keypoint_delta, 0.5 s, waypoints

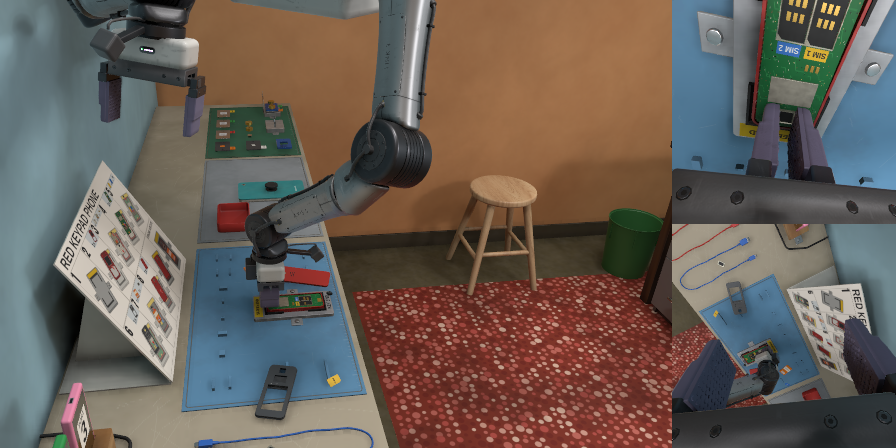R -231 254 747, -14 98 -14, -99 -13 9, 94. L -124 742 1042, -4 100 -1, 17 0 -99, 12. Base. Camera 771, 1 48 88, 100 -2 0

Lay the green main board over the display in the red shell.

R500500500 L500495499503501487498501516 B500500500
